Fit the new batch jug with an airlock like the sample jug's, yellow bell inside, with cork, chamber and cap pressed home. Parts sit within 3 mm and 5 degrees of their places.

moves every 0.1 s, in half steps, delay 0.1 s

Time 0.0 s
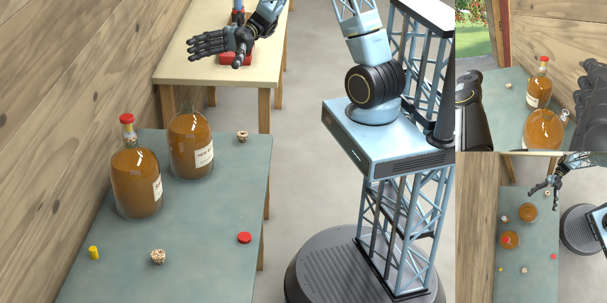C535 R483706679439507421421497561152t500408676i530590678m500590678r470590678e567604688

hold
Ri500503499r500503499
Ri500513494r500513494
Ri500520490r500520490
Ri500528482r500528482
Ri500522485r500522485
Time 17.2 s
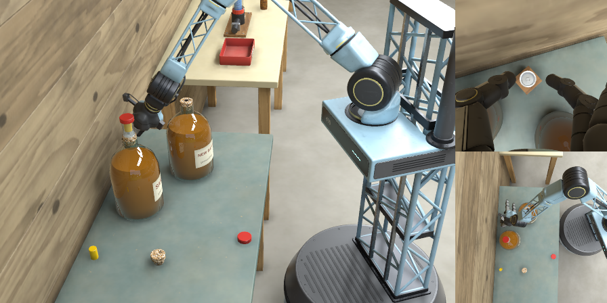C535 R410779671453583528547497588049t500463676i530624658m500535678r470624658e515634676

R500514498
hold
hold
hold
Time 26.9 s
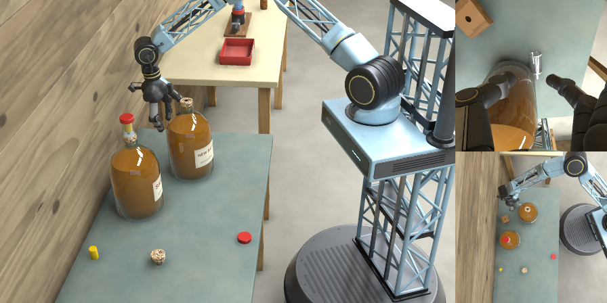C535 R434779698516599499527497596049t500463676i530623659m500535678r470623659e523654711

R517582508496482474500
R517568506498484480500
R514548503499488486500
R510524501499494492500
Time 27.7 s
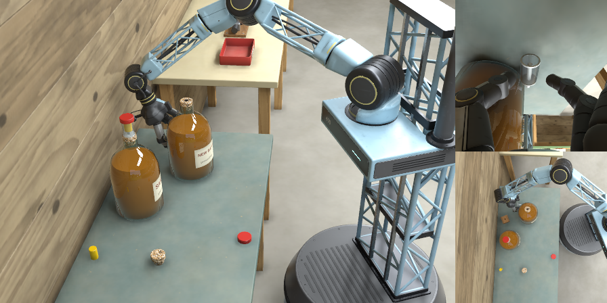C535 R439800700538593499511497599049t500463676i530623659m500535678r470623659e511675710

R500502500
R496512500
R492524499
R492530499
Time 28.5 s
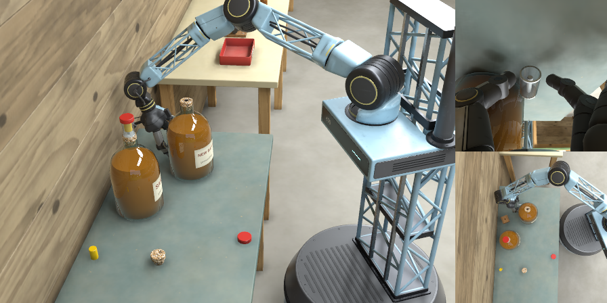C535 R438807700538593499511497599049t500463676i530623659m500535678r470623659e508680709

hold
hold
Rt500502500m500499500
Rt500505500m500495500
Rt500509500m500492500
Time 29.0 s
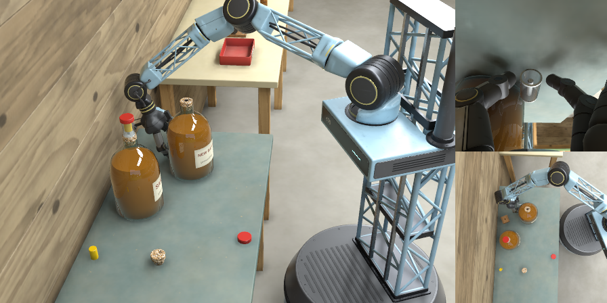C535 R437809700537593499511497599048t500463676i530623659m500535678r470623659e508682709

Rt500511500m500490500
Rt500502500m500498500
Rt500505498i500499500m500492498r500499500
Rt500509497i500496503m500485495r500496503
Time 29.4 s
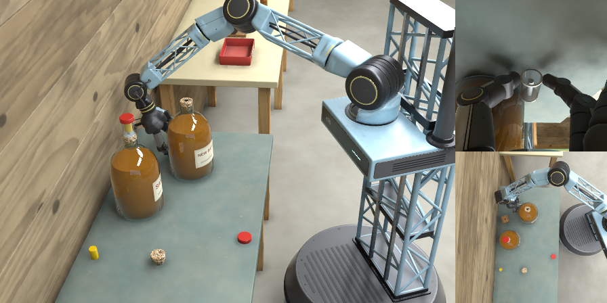C535 R437809700537593499511497599035t500471676i530623659m500528678r470623659e508682709

Rt500513495i500493506m500480493r500493506
Rt500512496i500493505r500493505
Rt500513496i500495504r500494504
Ri500495503m500481494r500495503
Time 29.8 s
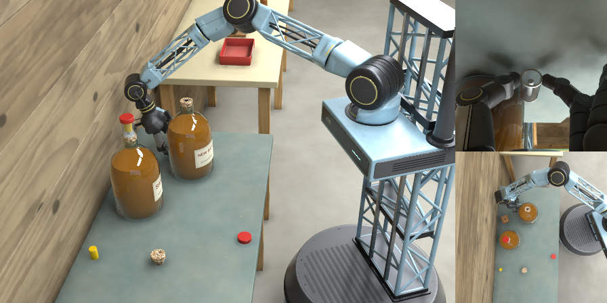C535 R437809700537593499511497599031t500472675i530613667m500526677r470613667e508682709

Ri500494504r500493505
Rr500492505
Ri500494504
Rr500498501
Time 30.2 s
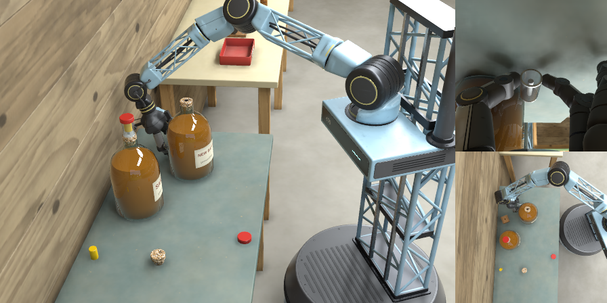C535 R437809700537593499511497599031t500472675i530607671m500526677r470605672e508682709

Rr500498501
hold
R500498502
R501488506
R501476512i500501499r500498501
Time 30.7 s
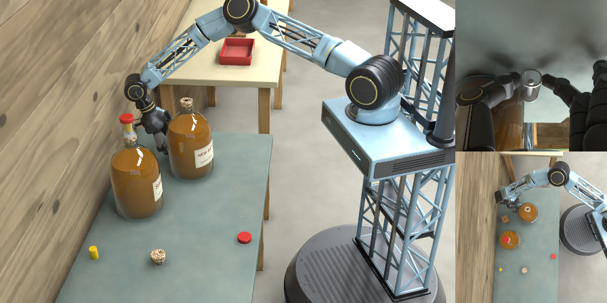C535 R438808700537593499511497599031t500472675i530603673m500526677r470602673e508681709

R502462518500502504500
R502450524501504510500
R502436526504508522500i500498501r500498500
R504426524505512530500
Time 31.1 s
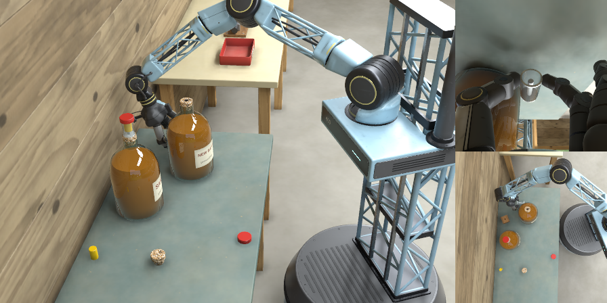C535 R438801704534594499512497599031t500472675i530604672m500526677r470601674e512676712

R506420522507514533500i500496502r500498501
R506422520507516533500r500496502e575396507
R507424513507516533500
R509422509507514533500i500497501r500497501
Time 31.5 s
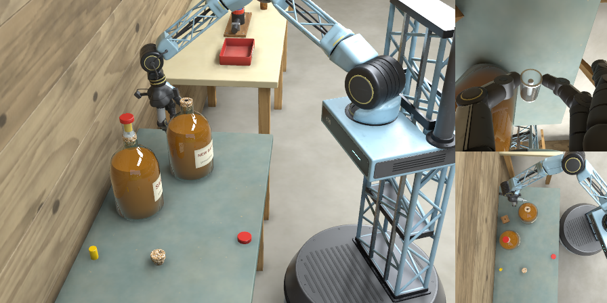C535 R438786709512599501523496597031t500472675i530601674m500526677r470598675e527655716

R513422507509514533500
R512426503511514531500
R512426497511516531500i500497501
R513428493511516531500
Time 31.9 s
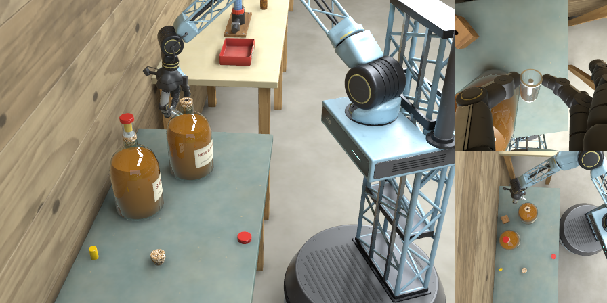C535 R440770710488599508534496594031t500472675i530598675m500526677r470595676e541635711

R515428491513516531500e554414437
R515430487515514531500e553426441
R515436485515514529500e544432438
R516442482515514527500e530434419
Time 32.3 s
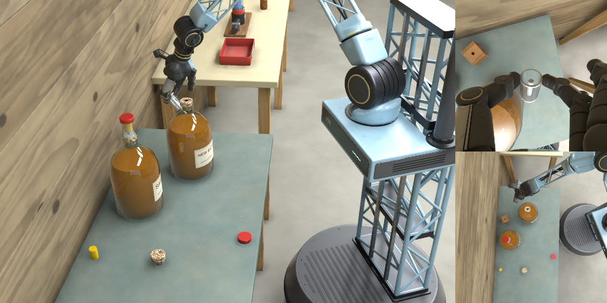C535 R442755709468593520545497589031t500472675i530595676m500526677r470595676e553617699

R514446479514512525500e521438408
R516452476512512521500e518450414
R516454478512512521500e523464442
R516454476514514521500e527474465
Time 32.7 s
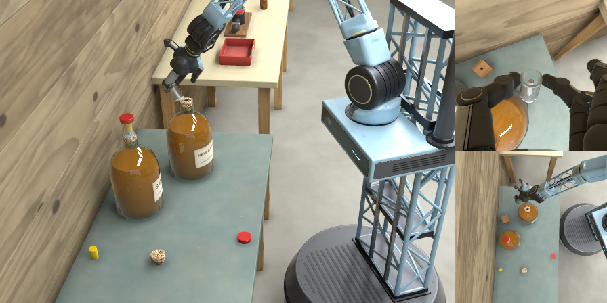C535 R445743705454583532553497585031t500472675i530595676m500526677r470595676e559604682

R518452474516514523500e525476463
R519450466518516524500e520476452
R520448458521516526500
R522448454523516526500
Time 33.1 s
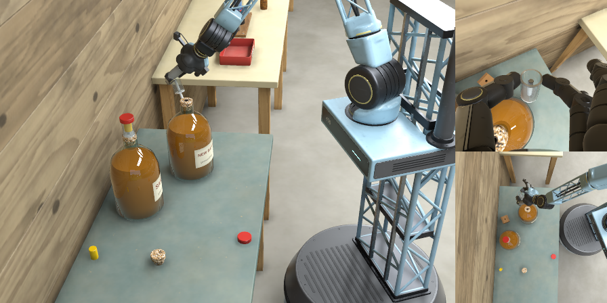C535 R449733699445570546562497579031t500472675i530595676m500526677r470595676e564599673

R525450451523518526500
R525456447522518524500
R525462445522516524500
R520472454520514518500
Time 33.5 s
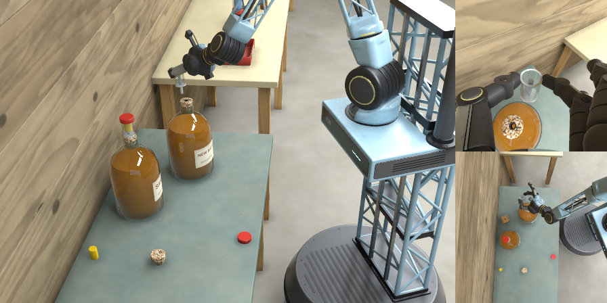C535 R454722689440551562571498570031t500472675i530595676m500526677r470595676e565596664

R515482468513510513500
R508492483509506505500
R503498494504504502500
hold
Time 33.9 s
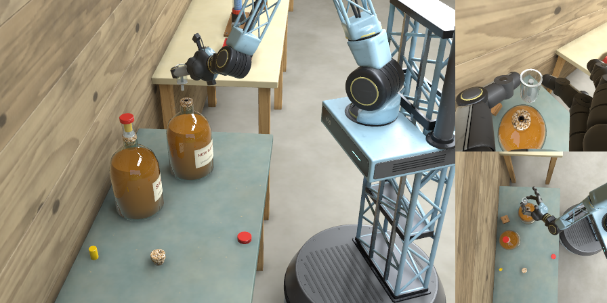C535 R457717682440538570576499565031t500472675i530595676m500526677r470595676e560596660

hold
R502500500
R507502487
R509506473e492502501
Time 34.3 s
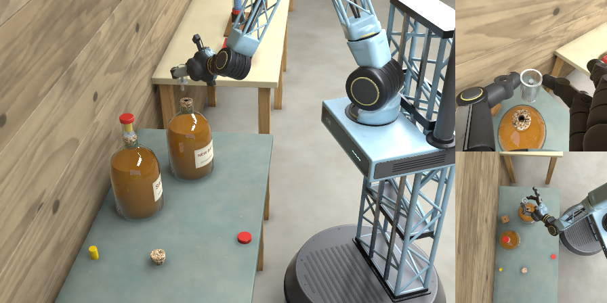C535 R457717682440537571576498565031t500472675i530595676m500526677r470595676e559597660

R513506465
R511508465
R509510471
R506514481
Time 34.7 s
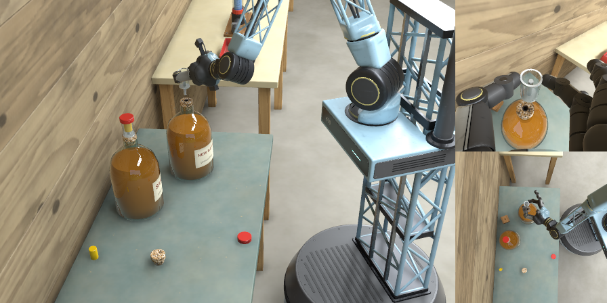C535 R459718676440537571576498565031t500472675i530595676m500526677r470595676e558597659

R503514494
R500514498
R500512498
R500512500
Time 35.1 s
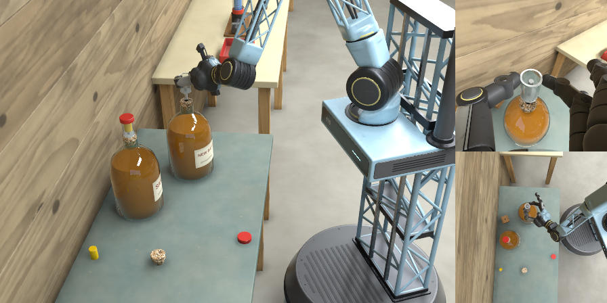C535 R460721673440537571576498565031t500472675i530595676m500526677r470595676e554599660

R500514500
R500520500
R500524500
R500524500
